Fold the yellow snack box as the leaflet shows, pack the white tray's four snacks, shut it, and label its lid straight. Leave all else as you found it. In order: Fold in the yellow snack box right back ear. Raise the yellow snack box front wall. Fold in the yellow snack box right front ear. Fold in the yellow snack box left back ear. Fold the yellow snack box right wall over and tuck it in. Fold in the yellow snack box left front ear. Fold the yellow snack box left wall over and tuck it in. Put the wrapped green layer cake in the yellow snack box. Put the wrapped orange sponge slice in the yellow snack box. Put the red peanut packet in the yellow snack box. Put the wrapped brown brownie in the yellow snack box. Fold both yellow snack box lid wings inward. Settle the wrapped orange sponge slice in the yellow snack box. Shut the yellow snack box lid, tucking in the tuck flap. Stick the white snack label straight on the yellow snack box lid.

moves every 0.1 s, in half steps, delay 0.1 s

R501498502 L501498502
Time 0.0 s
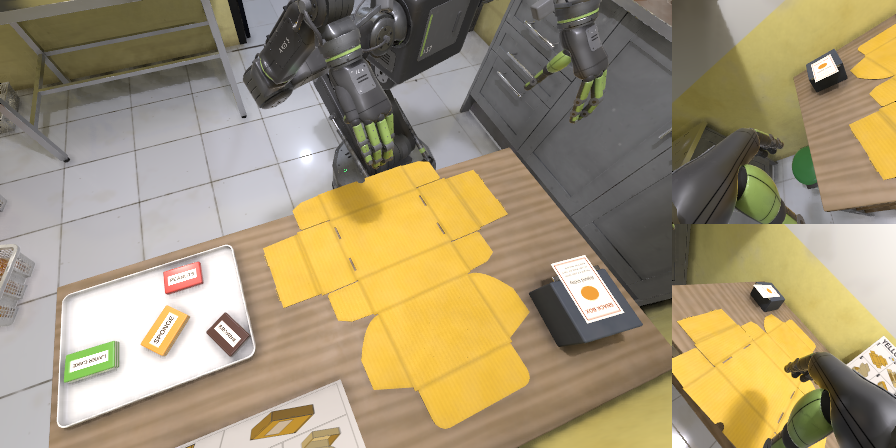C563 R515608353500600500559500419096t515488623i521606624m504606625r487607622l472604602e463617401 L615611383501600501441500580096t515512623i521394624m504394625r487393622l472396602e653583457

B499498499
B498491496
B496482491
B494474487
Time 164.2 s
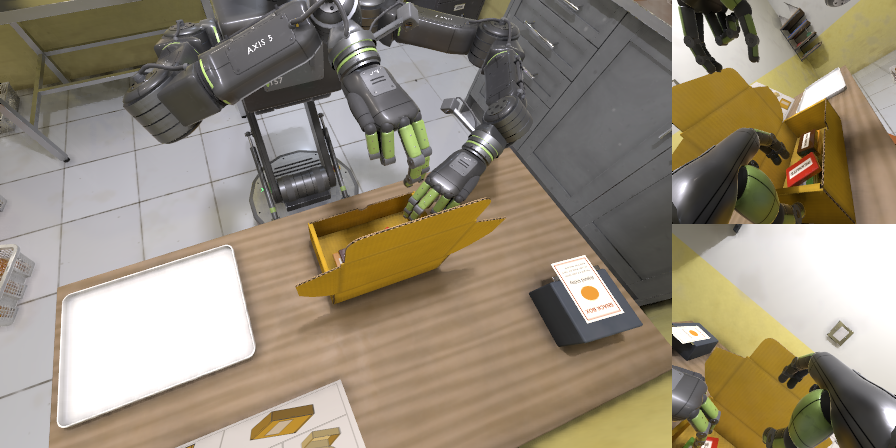C563 R524590321520590461541456420059t515510624i524583625m506584625r490540566l479539560e433585346 L544632328469590470565543563057t515489624i524417625m507417625r490460566l479461559e593610428

L496496501
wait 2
L498498501
hold
Rt505503500i500504500
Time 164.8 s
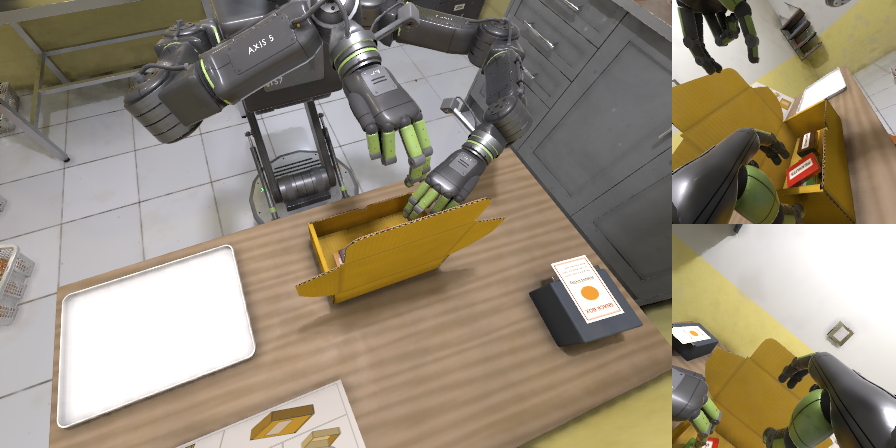C563 R525590321520590461541456420059t515510624i524583625m506584625r490540566l479539560e434585346 L544632328469590470565543563057t515489624i524417625m507417625r490460566l479461559e593609428

Rt530519499i500516498m500512502r500499507l500500501
Rt551542486i502540488m500536498r499507532l500500514
Rt549563468i502546480m499556486r494547553l492523540
Rt519571455i502540476m498554476r494592533l482566536
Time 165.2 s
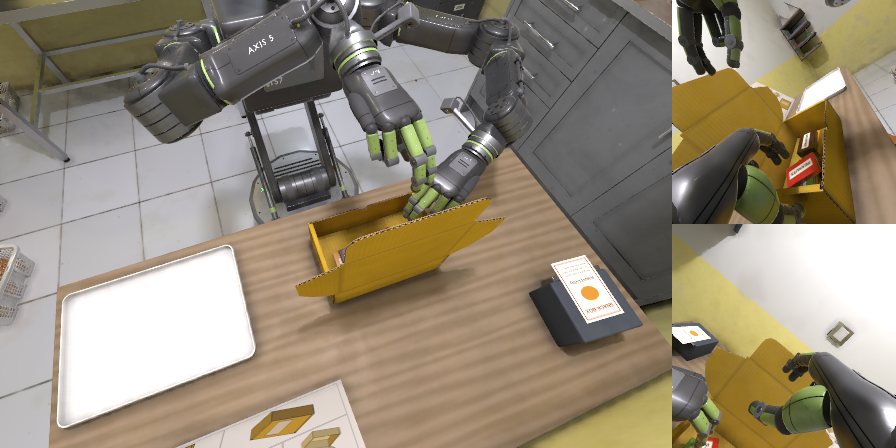C563 R525590321520590461541456420057t566547613i526620616m506619624r489548601l479540578e434585346 L544632328469590470565543563057t515489624i524417625m507417625r490460566l479461559e593610428

Rt490557461r494591502l481580510
Rt485530479i501511490l485559487
Rt491510493m500504495r499518487l496525484
Rt493503499m500502498r499508493l501508493
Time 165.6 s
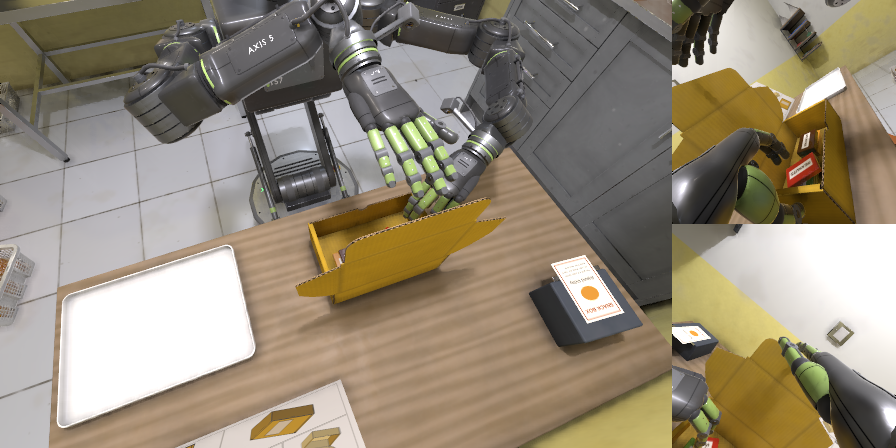C563 R525590321520590461541456420031t560601575i527644597m504652603r483638603l458619588e434585346 L544632328469590470565543563057t515489624i524417625m507417625r490460566l479461559e593610428

Rt495502500 Lt504498501i500496500m500499500
Rt496502500r500504496 Lt530482499i501484498m500488502r500501507l500500501
Rr500502498l500500499 Lt551458486i502462490m499463499r499493532l499500516
Lt549437468i502453480m498443487r494453553l493479540
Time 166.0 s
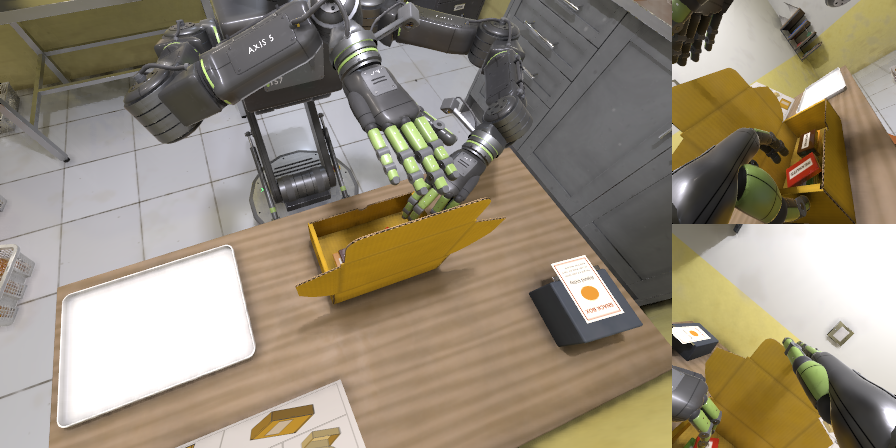C563 R525590321520590461541456420030t556604575i527644597m504654602r482644599l460623586e434585346 L544632328470590470565543563059t533482625i524407624m507410627r490461570l479461560e593610428

Rr500501499 Lt520427454i501462479m498446476r494408533l483436537
Rt501500500 Lt490443461i501480485r494409502l481422511
Lt483469479i501491492m499486488l485442489
Rt501500500 Lt486489494i501494493m500495495l496474483
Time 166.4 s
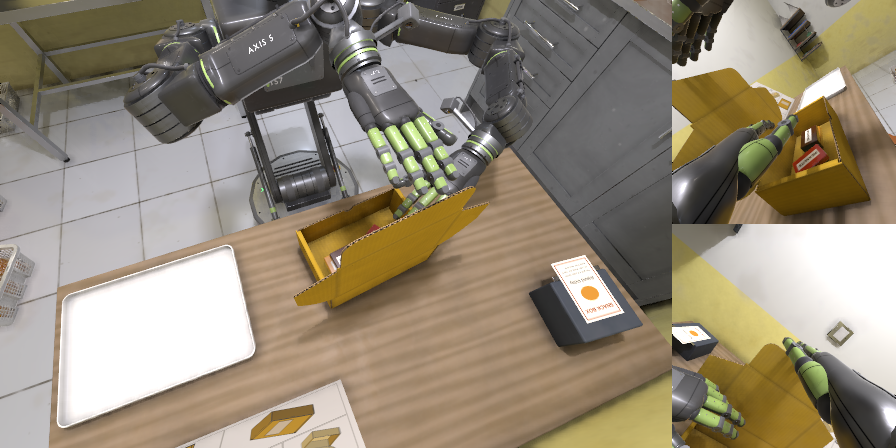C563 R525590321520590461541456420030t557604575i527644597m504654602r482645597l460622585e434585346 L544632328469590470565543563032t565402577i526362603m505350605r483369610l461393598e593610428

Rt499500500 Lt494497499m500498498r499492493l500491491
R497500495500498500500 L486514506501494498500i500497497r500494495l501495495
R498504485500494500500t499500500 L464544517501480498500t499499500r500495495
R496506476500492500500 L457564521500478500500e509496527
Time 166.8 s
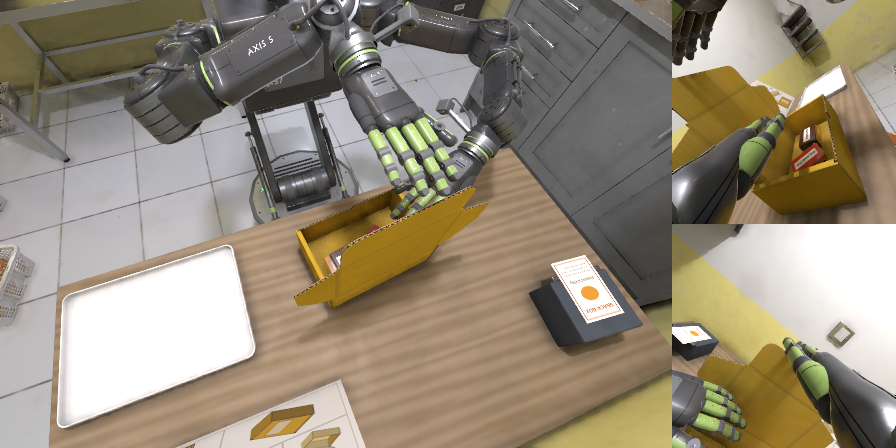C563 R525590320520590461542456421030t556604574i527644597m504654602r482645597l460623585e433585346 L542635329471591469563542566030t556396574i527356597m505347602r482356599l460377585e593610428

R497506474500490500500 L468566516500486500500
R497506472500490500500 L485554508
R498508470500492500500 L493540504500498500500i500500499
R497506472501492498500 L498526501
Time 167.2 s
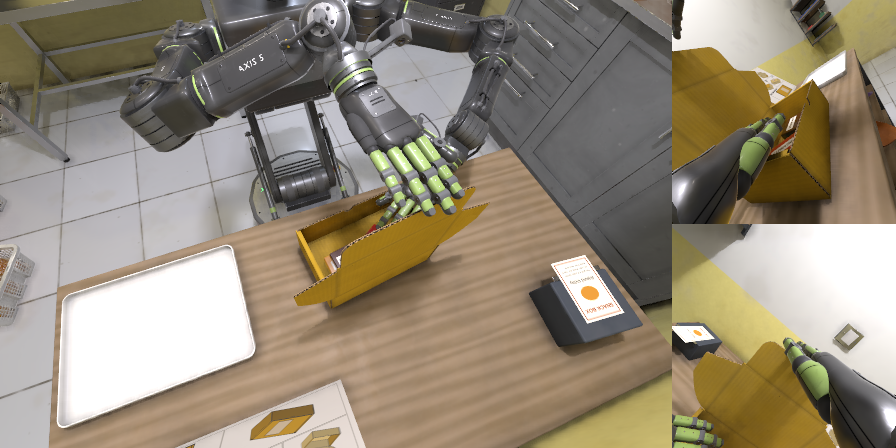C563 R525592314523590463548456424030t555604574i527644597m504654602r482645597l460623585e431588345 L536648331474591467556542571030t556396574i527356597m505347602r483355597l460377585e594610432

R497506474501492498500 L498520501i500500499
R497504481500494500500 L498518501
R498502491500496500500 L498518501i500500501
L499518502t501501500
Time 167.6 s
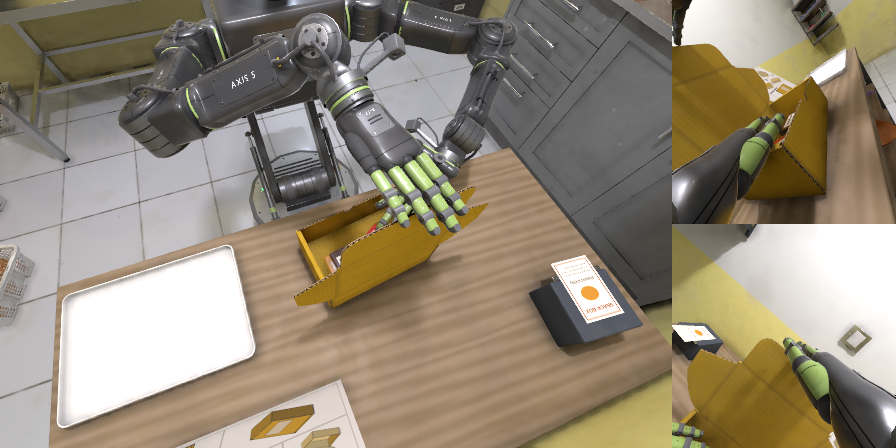C563 R525594310525590464551457426030t555604574i527644597m504654602r482645597l460623585e429591344 L536650331473590466555543571029t556396574i527356596m505347602r483355597l460377585e594612432

hold
Lt501501501
Lt501501501i500500499
R497506503 Lt500500501
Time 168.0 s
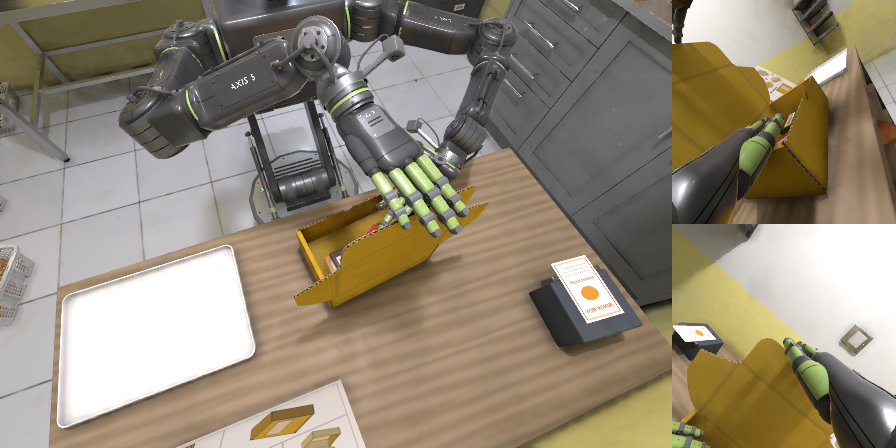C563 R525594309525590464552457426030t555604574i527644597m504654602r482645597l460623585e429591343 L536650331473591467555542572030t555396574i527356597m505347602r483355597l460377585e594612431

R496524505 Lt501501500i500500499
R490530512498500499500
R483520524497500497500
R480516534i499497503l500501500 Lt501500500
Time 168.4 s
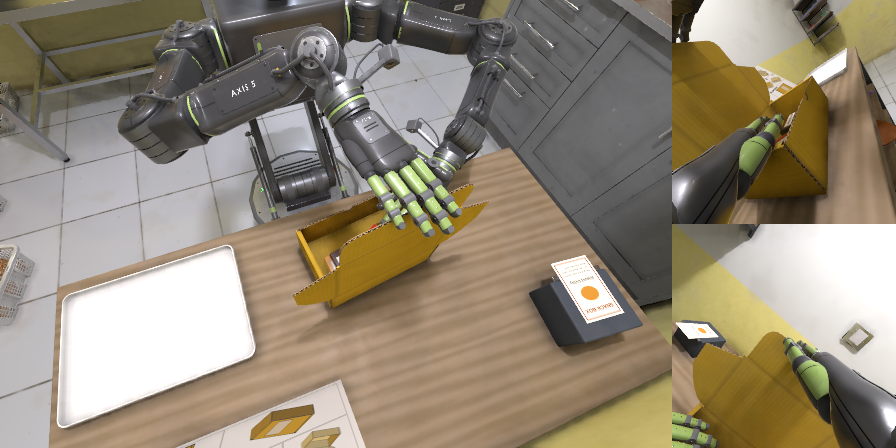C563 R524598311526589463551455427031t555604574i528645595m504654602r482645597l460623584e427594343 L537650331473591467555542572029t553396574i527357596m505347602r483355597l460377585e594612431

R479518538498500499500i499497503l500501500e480506496
R481524532495500496500i499498502l500499502e476510495
R486536521490500493500i499498502l500497504e477526493 Lt503501501
R492544512483500487500m500501499l500496505e477534493
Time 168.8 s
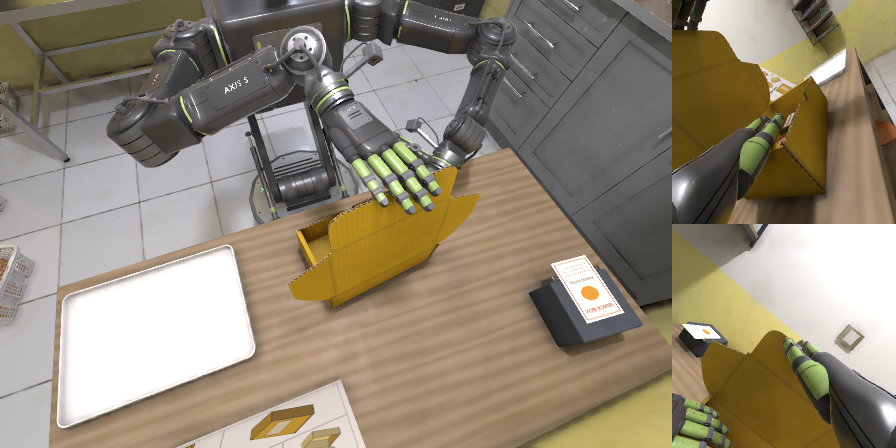C563 R520601319530584456549446431031t555604574i527645595m504654602r482645597l460626581e421597341 L536650331473591467555542572029t555395574i527357596m505347602r483355597l460377585e594612431

R496550507480500484500e477542493 Lt503502501
R498554501478500481500i500497503m500500499l500495506e483552495 Lt503502501
R498558499478500481500m500499500l500494507e487560496 Lt502501500e498504499
R498564499483500485500r500498502l500493508
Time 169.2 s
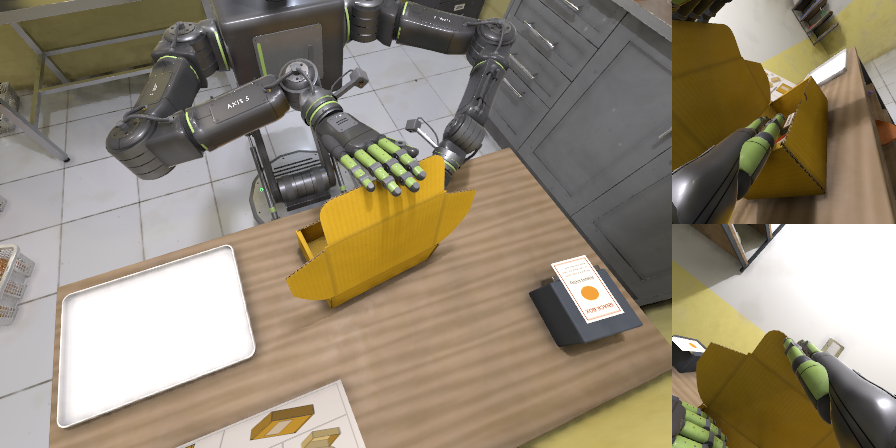C563 R519606321541569440540428444031t555604574i527645595m504655600r483646595l460627579e417603341 L536650331473590467555543572030t556396575i527357596m505347602r483355597l460377585e594613431

R499566498491500487500i500498502m500498502r500498503l500493508
R499562498494498490500i499499502m500499502r500498503
R498552501494498492500i500500501r500500501l499495506 Lt502501500
R498550499497500495500i500501500r500500499l499495506
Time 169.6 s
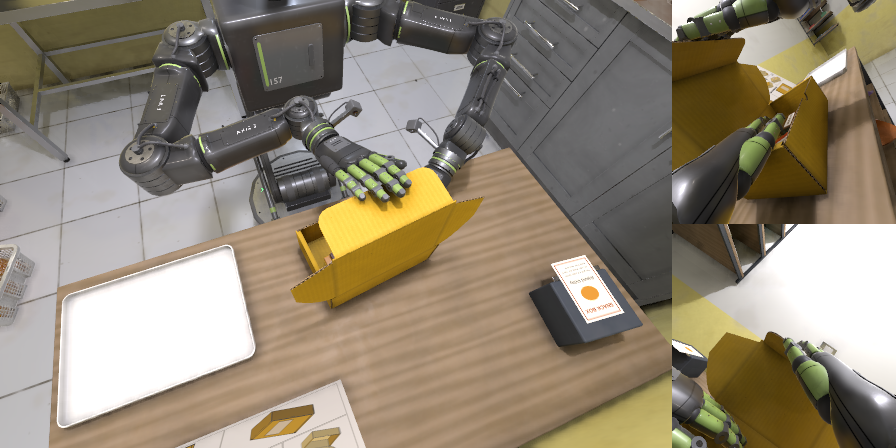C563 R519618322547557433534418454030t555604574i526643597m504654602r483644598l461623585e415618341 L536650331473591467555542572030t556396574i527357596m505347602r483355597l460377585e594612431

R499548496499500496500l499495505e497526503
R503546490499500496500l499496504
R506544485499500496500r500499500 Lt501500500
R505540481502500499500r499502497
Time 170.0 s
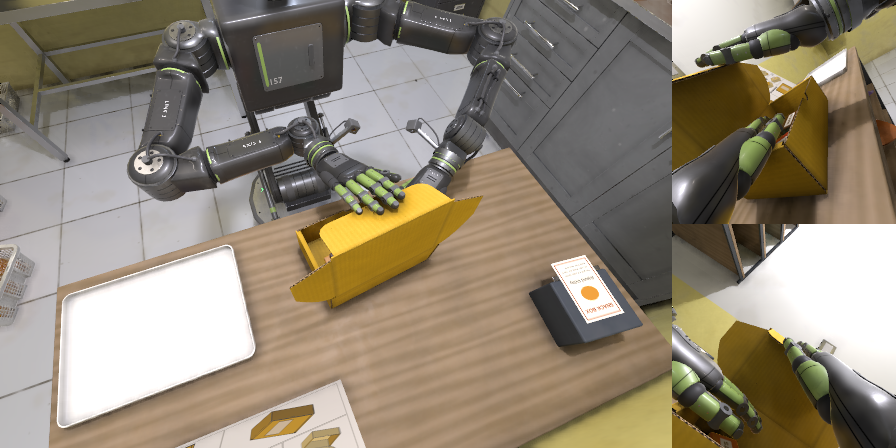C563 R520626321548554431532416456030t555604574i527644597m504654602r483643600l460621587e415622341 L536650331473591467555542572030t556396574i527357596m505347602r483355597l460377585e594612431

R505534476509500505500r499502497l499498501 Lt501501500
R503526474518500511500l500501499 Lt501501501
R503516476526500518500m500498502r499500499l500504497 Lt501501501
R502508484525500515500r499500498
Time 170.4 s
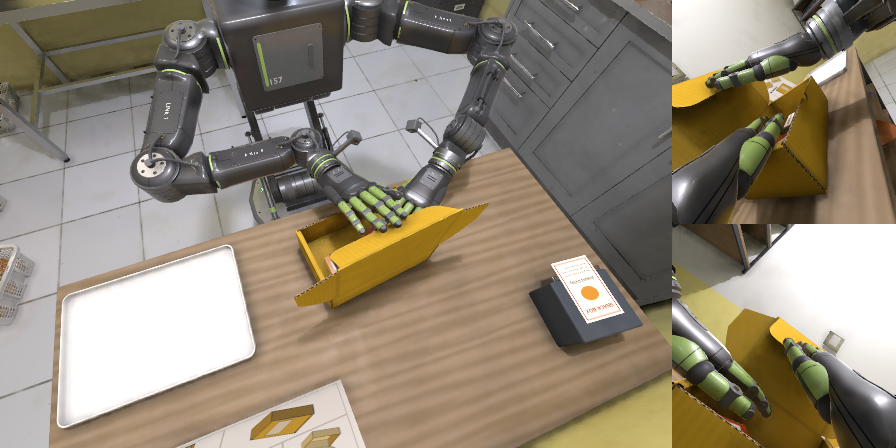C563 R521632316544564437537423448031t555604574i527644597m505656599r483645597l460621588e415623341 L536650331473591467555542572030t556396574i527357596m505347602r483355597l460377585e594612431

R502504494514500508500m500496504r499500498l501502498
Rr499500498l500501498
Rr499500497l500501498
Rm499497504r499501496l500500499
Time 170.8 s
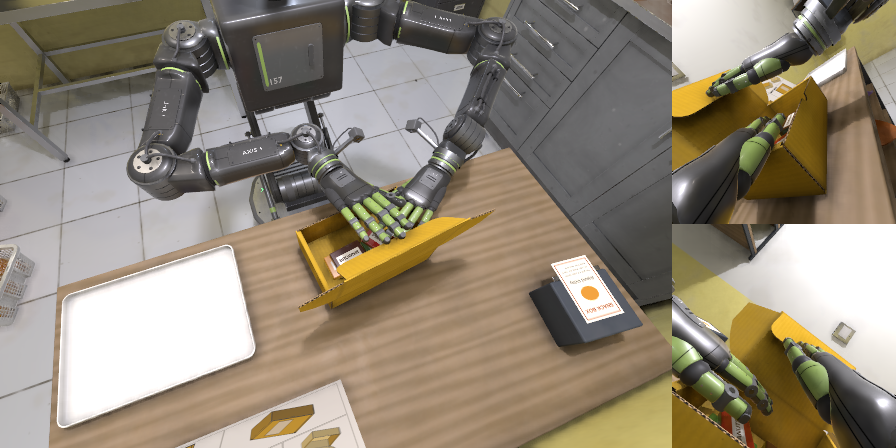C563 R521633316542568440540427445031t555604574i527644597m505655599r482645598l460623585e415621341 L536650331473591467555542572030t556396575i527357596m505347602r483355597l460377585e594612431

R485502517506500502500r499501496e490492499 L501502519500498500500
R457496548507500504500r500501500e473486499 L507472548501496502500
R435490569507500504500m499495506e460488501 L514444568506486510500t501500500
R426486577508500502500m499494507r501499503e454490502 L519432574512474524500t500500499
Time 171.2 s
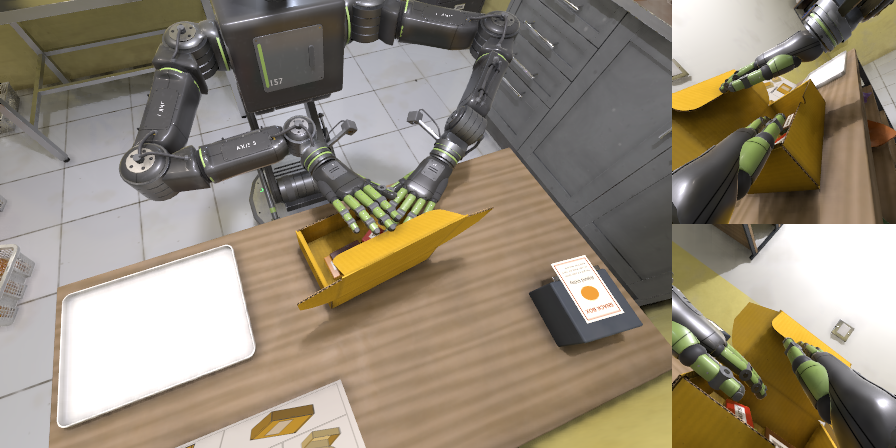C563 R515633322541571443541429442031t555604574i527644597m505655600r482647595l460622585e412620341 L538647337472591468552542574030t557397575i527357596m505347602r483355597l460377585e596610436

R418480556518498497500r501498502 L518438568520468533500t499499499
R407474519530496488500m500501500 L518448561523464536500t497499500
R399468490539494480500m501503497e360484539 L519450557523464538500t495498500
R396466477544490475500e345480562 L519450559523464538500t501500500
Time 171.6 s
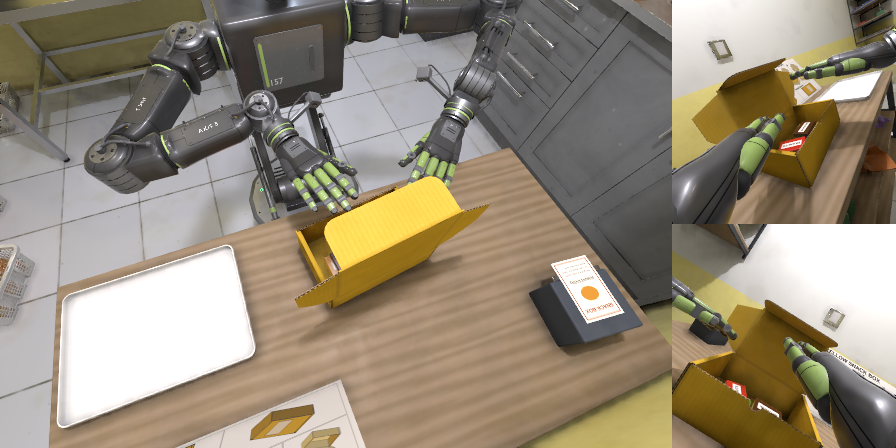C563 R497629332547576456538437432029t555604574i527644597m504652604r483644597l460622585e396618343 L542634352458586472522539589029t555396574i527357596m505347602r483355597l460377585e599606454

R400464472547490474500m500501498e351478578 L517450549521464537500t501500500
R400464470547490474500e371472590 L517450530518464538500
R413464461547492472500 L517452507513462541500
R436464453548496470500 L514454487509462542500
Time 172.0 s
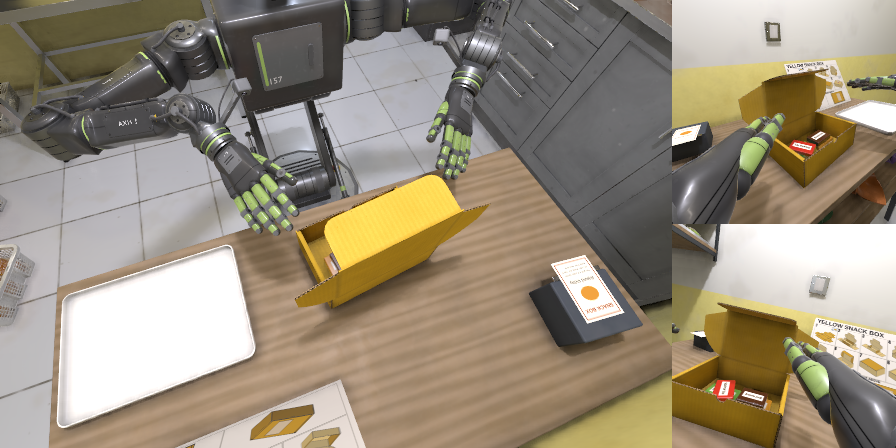C563 R476621327564575486533457416030t555604574i527644597m504653602r483645597l460622585e365613360 L546623361441575470486527595029t555396574i527357596m505347602r483355597l460377585e598605468

R460462443548498470500 L514454473507462541500t501501500
R478458438548498470500 L514452465505462543500
R490460433548498470500 L514454458503462542500t501500500
R499462429548500470500 L514452450501462542500
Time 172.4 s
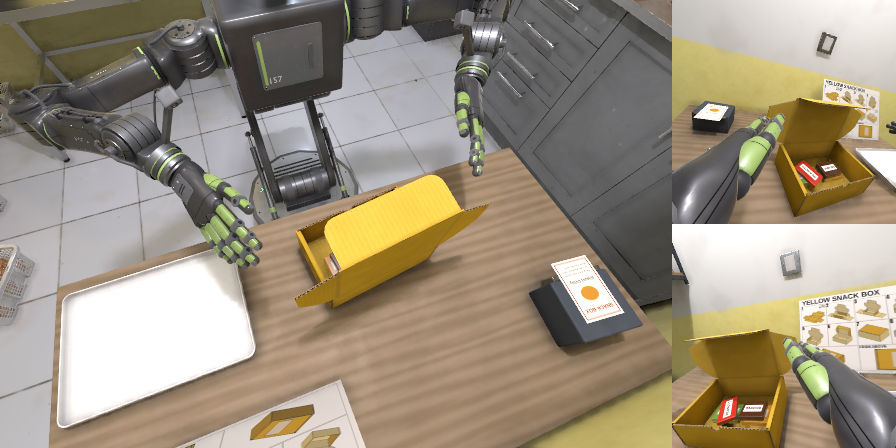C563 R468611313582556515527486405030t555604574i527644597m504653602r483645597l460622585e359611366 L549611353430554453450510586030t556396574i527357596m505347602r483355597l460377585e598603466

R519468426541502474500 L512458435500466535500t499500500
R547474428526506480500 L513470416501476527500e499474429
R568482430516508488500e569496447 L515480404499484518500
R575486432508508492500 L516484401497488512500
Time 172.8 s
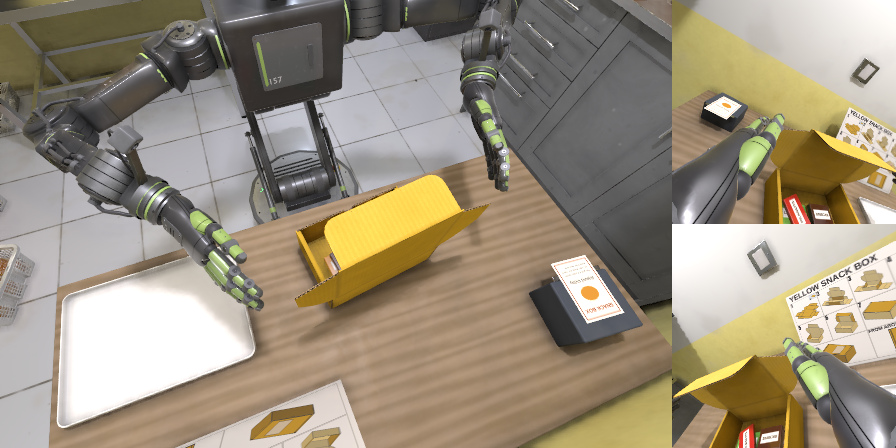C563 R477605297590538523524503403030t555604574i527644597m504653602r483645597l460622585e371612355 L551603335430539441435497576030t555396574i527357596m505347602r483355597l460377585e598598452

R577484434506508493500 L513486402495492509500
R578486437506510493500 L513486402495492509500
R559486452504508495500 L509488426498492508500
R528492481 L503494468
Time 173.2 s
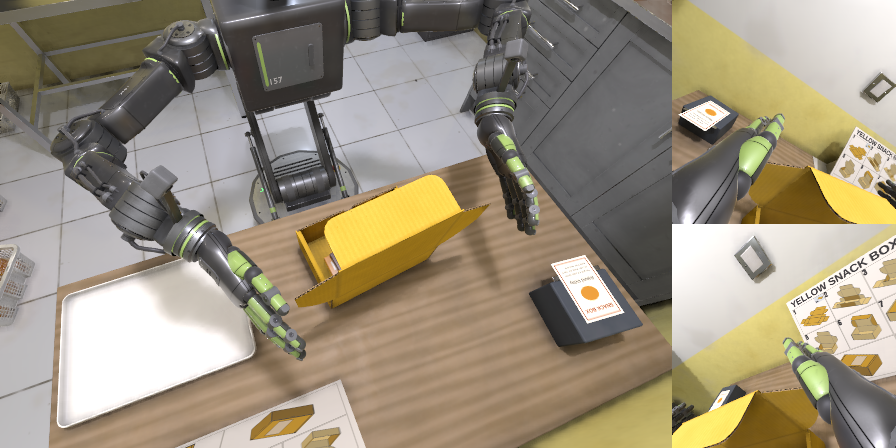C563 R493603282592533520519507402030t555604574i527644597m504653602r483645597l460622585e389611345 L553601314430533436431494572030t555396574i527357596m505347602r483355597l460377585e594596434

L501496496
R498496506
hold
R500500500500502500500
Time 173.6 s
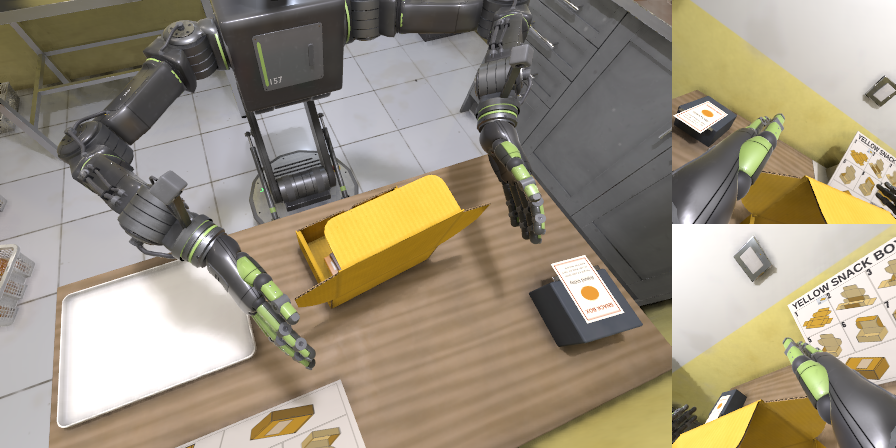C563 R493602282593532519518507402030t555604574i527644597m504653602r483645597l460622585e390611345 L554600314431533436430493571030t555396574i527357596m505347602r483355597l460377585e594596434

hold
L500500500
hold
hold
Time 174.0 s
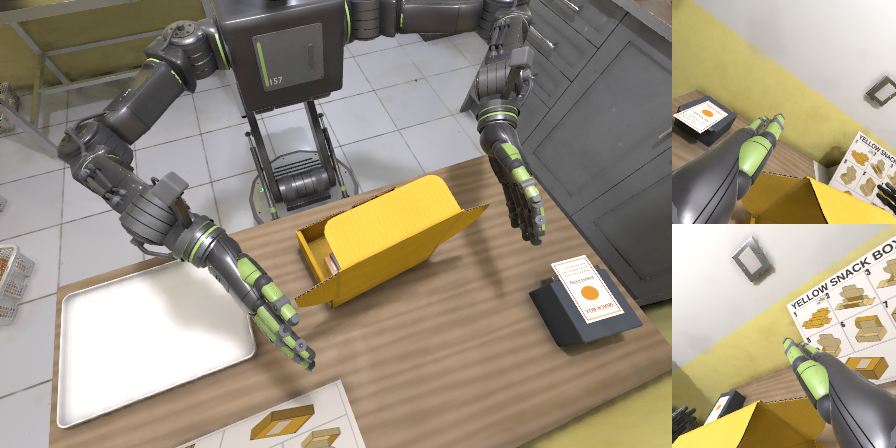C563 R493602282593532519517507402030t555604574i527644597m504653602r483645597l460622585e390611345 L554601313431533436430493571030t555396574i527357596m505347602r483355597l460377585e594596433

hold
R526500524 L469498491
R547500547500502500500 L440500485498502499500e486492467
R533502551500504500500e493482502 L442502500498500499500e491498479
R505502547501506498500 L459500522499494502500e501506498
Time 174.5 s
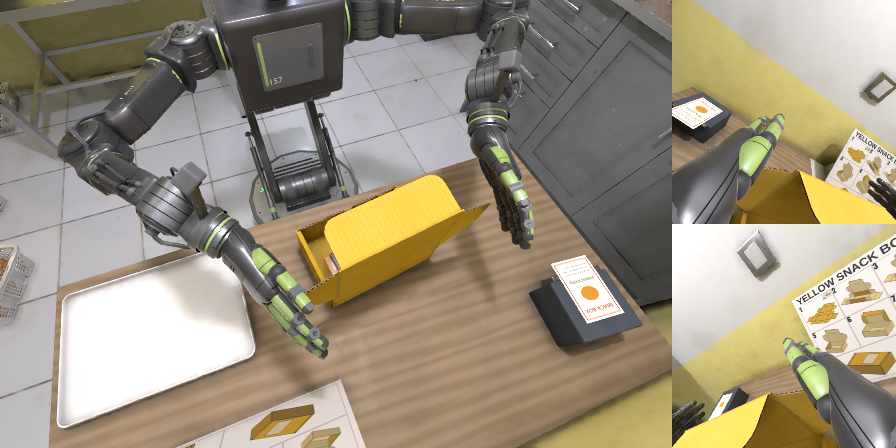C563 R499602287593532518517507402030t555604574i527644597m504653602r483645597l460622585e390610345 L547601311430533436431494572030t555396574i527357596m505347602r483355597l460377585e592595430

R493496548504510495500 L466496532498488508500
R495494548507514490500 L462492531495486511500
R507496548510516486500l500501500 L459492522491484516500
R520496547511518482500l501500501 L451492513490482520500
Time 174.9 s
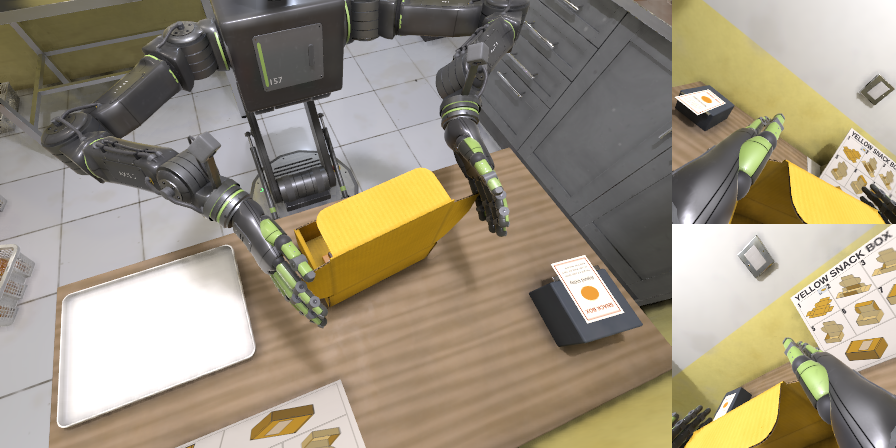C563 R498602296595529511509508401030t555604574i527644597m504653602r483645597l459624583e384607347 L540601317435529430425492566030t555396574i527357596m505347602r483355597l459376583e593598430

R533496547512518480500r499500501 L443494503490482520500
R536500541512516479500l501497504 L447498495490482520500l501502503e478534444
R531504536509514482500r499499502l500496505 L451504497491486518500r499500501l500502503e478548446
R524510534508510486500 L458510503492490512500l500502502e480552455
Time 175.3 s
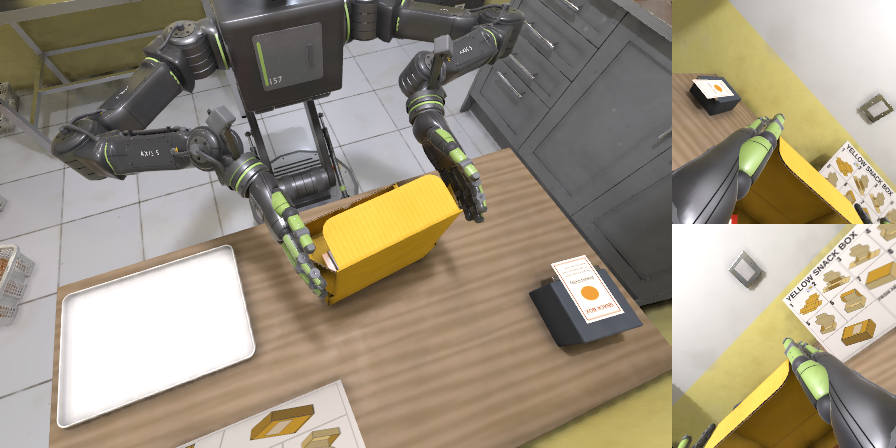C563 R503600305599516498496515401030t555604574i527644597m504653602r483646597l460625583e386613346 L531599318443516420418485555030t555396574i527357596m505347602r483355597l460376584e590602422

R511516536505506491500l500497504e513518497 L467518514496494507500e485548473
R498524535r500500499e495522503 L473526523r500500499l500502502e493550490
R493532533r500501499l499498503 L476532526r500499498l499501500e493550494
R493534531l498498502 L479532523r500500499l498500499e498550499
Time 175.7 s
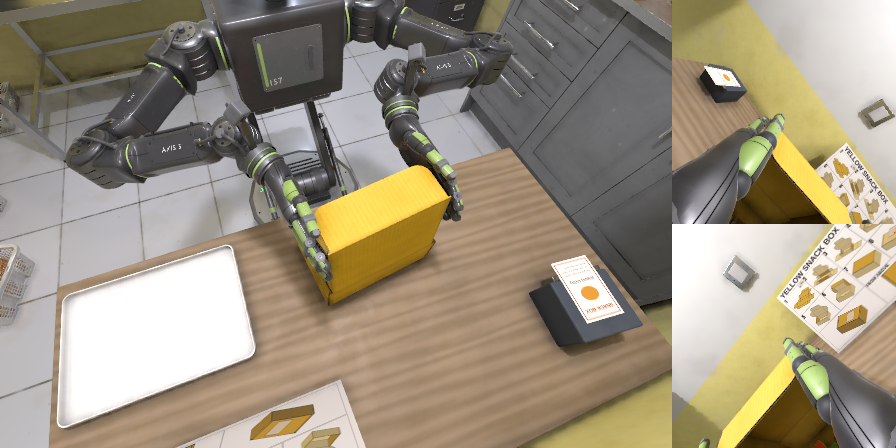C563 R505604311599510492491517402030t555604574i527644597m504653602r483645598l462623585e388617346 L524602321447511416416482551030t555396574i527357596m505347602r482355598l462378587e587613416

R494538527502496501500r500499501e489536509 L481536522500504500500e497552503
R490538526501492502500i500501499l498497503e486540513 L485536525502508499500r500501501l497500498e501552513
R485530525498484508500t499501500i499501499r500498502l498499501 L490528528504516493500l497500498e512538530
R481524524494474513500r499499500l498499500 L495524534508526488500t502500500l498499497e520520545
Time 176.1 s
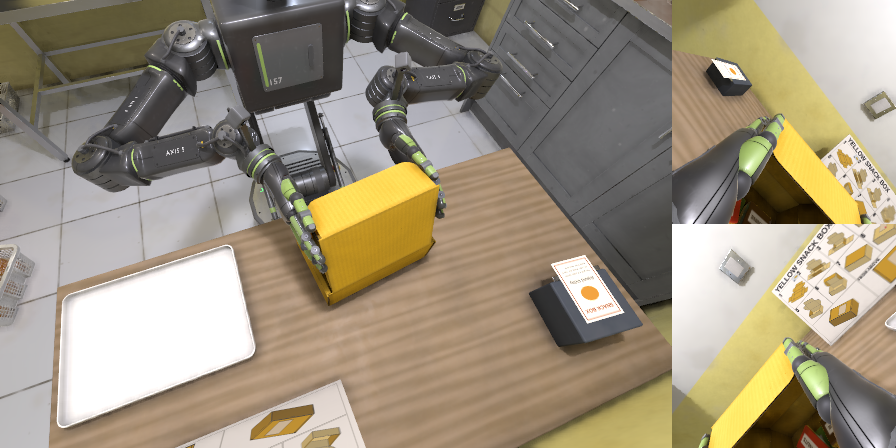C563 R502612317599512496494516402031t556603574i528645595m504654601r483645597l461620589e383624349 L521610326444512418417483554030t555396574i527356596m505346602r482355597l461379588e587624419

R477518523493468517500i499499501l498500499 L497518534509532484500t500499500l498498495
R477518523493468519500t499500500l499500499 L497518532509532482500i499501502r500501501l499497494
R478520519488472520500t501499500m499498503l500501497 L500520529510528480500i499501502m498502502l499496493
R479524515486472521500t500500501i498497503l500502496 L499524527511528476500t500501501m498502503r500501502l500496494
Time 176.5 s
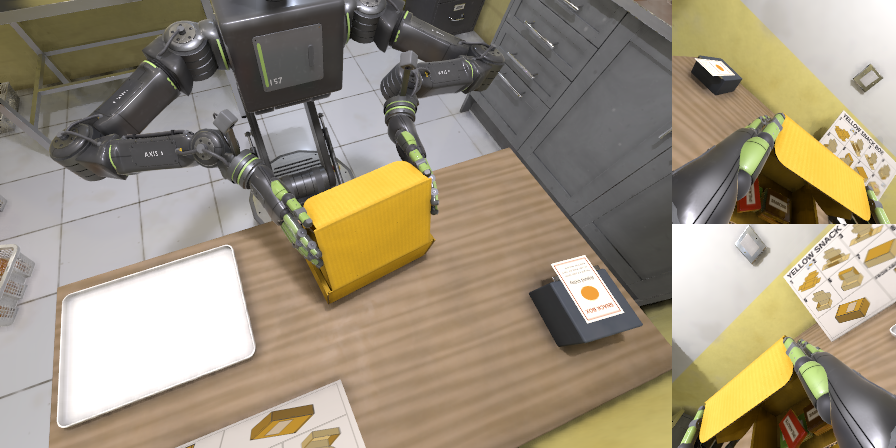C563 R496616322596525514512509401032t555604574i528647593m505656599r482645597l459619590e373617354 L521614334431525432428491569031t556396573i528354594m506345600r482355597l459378586e593622430

R482526514485474523500i498496504m499497504l500503495 L499526525511526474500i498503504m497503503r500500501l501498498
R482526514485476525500i497495505l500503496 L499528525512526472500m497503504r500499500
R484528514484476527500i496493508 L498530522513524470500t497501503i497504505m498503503l500499498
R486532513482478528500t499499503i496492509l500503497 L496532520514522471500t498501504i497504505
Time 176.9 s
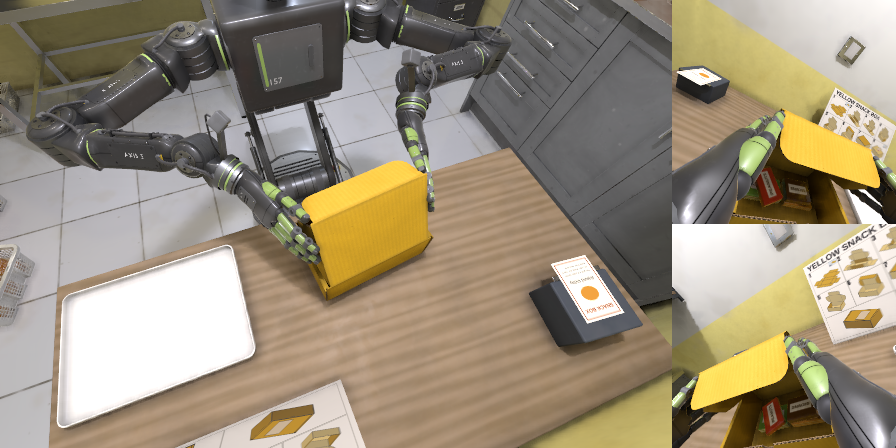C563 R491620324589540523525500403031t556605572i529647591m505654601r482644597l460620589e369612356 L523619339429541443438500578031t559396571i528354593m504346602r482355598l460376584e596618436

R487534515481480530500i496491510m499498502 L496534520515522469500i497505506m501500500r500499498
R489534516483480532500i496491511m500499501e505482497 L496536520516520467500t497502506m501499498l500499499e501470502
R490536514484480535500t501497504i496490512m500501499l500502498e508480494 L495536517520520466500t496502506i497506507e502472492
R492538512484480535500t501497504l500502497e510484493 L494536515522520467500i498506507m501499499r500499498e496478484
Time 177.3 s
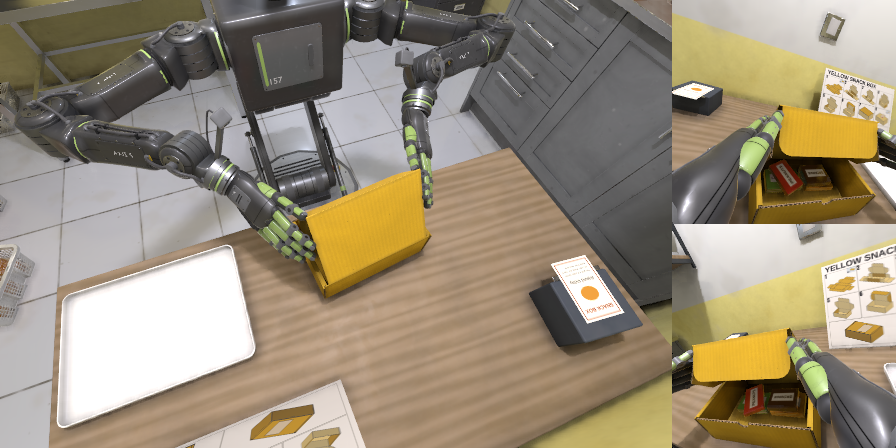C563 R486626325576560524537491407028t552607572i527647591m504652604r482644597l460622586e367608358 L525624344435559453448509585029t556394570i527354594m504348603r482356599l460377586e597613440

R495540511484482535500t503496505 L495540511522518465500t499503507i499507508l500499498e496482476
R497534510484484535500t505496504i500492509e516488488 L495534509520516466500t500504507i501507508e495480474
R501524511491486524500l500501499e518490488 L494524507517514478500t501504506
R506512508498490514500t506497501i504491510l500502498e511498491 Lt501503503i505509510r500497497l499499499
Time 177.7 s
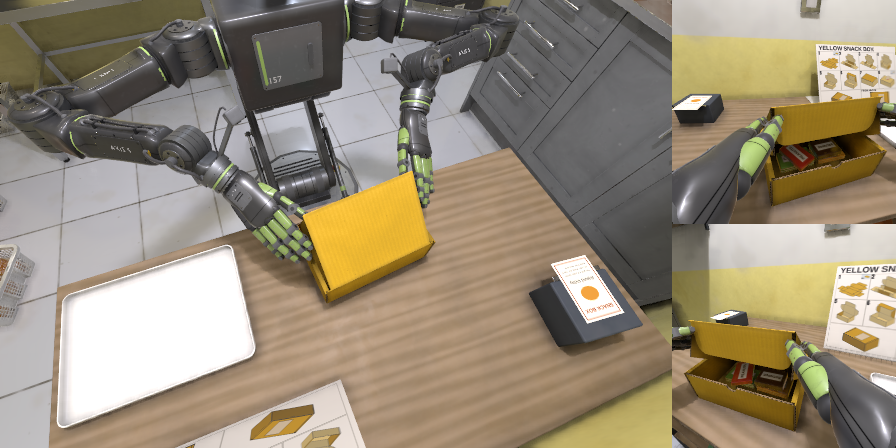C563 R481632326560578520545488412031t552604577i521645594m504654602r482644597l460622586e368605358 L526631348448578464457513589032t553396577i521353593m504346602r483357601l460377585e597609439

Ri507490511e513496491 L492508498t503502502i506509511
Rt504499499i509489512l499502498 Lt504501499i507510511r500497497
Rt502501498i510489512 Lt503500499i507511511r500498497l500499498
R509506507i510489512 Lt503500498i508510511
